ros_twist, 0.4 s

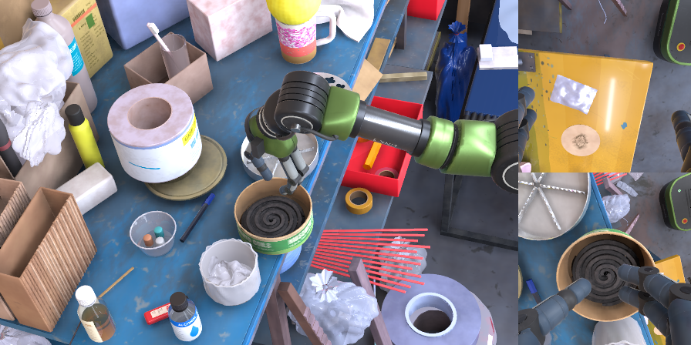R 851 -114 1376, 0 0 -100, -96 27 0, 26, tips 0 -22 145, 12 21 147, -12 20 146. L 600 221 944, 0 0 -100, -100 0 0, 126, tips 0 75 145, 12 -74 147, -12 -74 147. Camera 440 752 2527, 30 -58 -76, -94 -34 -11

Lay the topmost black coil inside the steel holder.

right_twist: {linear: {x: 0.005, y: 0.030, z: -0.045}, angular: {x: -0.01, y: -0.02, z: 0.04}}
right_gripper: {position: 0.031}
right_thumb: {thumb_x: 0.000, thumb_y: -0.008, thumb_z: 0.000}
right_index: {index_x: 0.000, index_y: 0.008, index_z: 0.000}
right_middle: {middle_x: 0.000, middle_y: 0.007, middle_z: 0.000}
left_twist: {linear: {x: 0.000, y: 0.000, z: 0.000}, angular: {x: 0.00, y: 0.00, z: 0.00}}
left_gripper: {position: 0.126}
left_thumb: {thumb_x: 0.000, thumb_y: 0.000, thumb_z: 0.000}
left_index: {index_x: 0.000, index_y: 0.000, index_z: 0.000}
left_middle: {middle_x: 0.000, middle_y: 0.000, middle_z: 0.000}
